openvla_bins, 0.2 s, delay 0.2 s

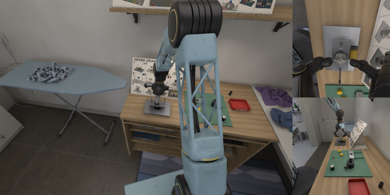R 86 26 1038, 0 71 71, 18 -70 69, 46, tips 0 -36 158, 30 125 157, 0 33 160, -30 122 159. Camera 1639, 0 -70 -71

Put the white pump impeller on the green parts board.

128 128 128 128 128 128 37 128 133 128 128 128 128 128 122 128 128 128 128
